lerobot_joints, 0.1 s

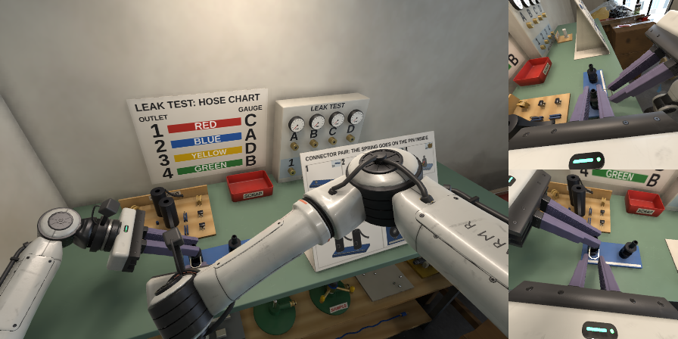R joints 85 5 -111 105 -143 84 -67, 492 34 64, 69 1 -72, 1 -100 -1, 24. L joints 36 15 -18 74 79 -85 -70, 544 40 83, 5 -86 -52, -100 -5 -1, 17. Torso joints 385. Base. Camera 156 -20 552, 80 -19 -56, -23 -97 0
{"right_j1.pos": 85.1, "right_j2.pos": 4.5, "right_j3.pos": -111.3, "right_j4.pos": 104.9, "right_j5.pos": -143.5, "right_j6.pos": 84.1, "right_j7.pos": -67.2, "right_grip.pos": 19, "left_j1.pos": 36.2, "left_j2.pos": 15.3, "left_j3.pos": -18.1, "left_j4.pos": 73.5, "left_j5.pos": 79.5, "left_j6.pos": -84.6, "left_j7.pos": -69.7, "left_grip.pos": 13, "t1.pos": 384.8, "forward.pos": 0.0, "left.pos": 0.0, "turn_left.pos": 0.0}

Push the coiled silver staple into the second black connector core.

{"right_j1.pos": 84.9, "right_j2.pos": 4.6, "right_j3.pos": -111.8, "right_j4.pos": 106.0, "right_j5.pos": -143.8, "right_j6.pos": 84.7, "right_j7.pos": -66.6, "right_grip.pos": 14, "left_j1.pos": 36.2, "left_j2.pos": 15.3, "left_j3.pos": -18.1, "left_j4.pos": 73.5, "left_j5.pos": 79.5, "left_j6.pos": -84.6, "left_j7.pos": -69.7, "left_grip.pos": 13, "t1.pos": 384.8, "forward.pos": 0.0, "left.pos": 0.1, "turn_left.pos": 0.0}
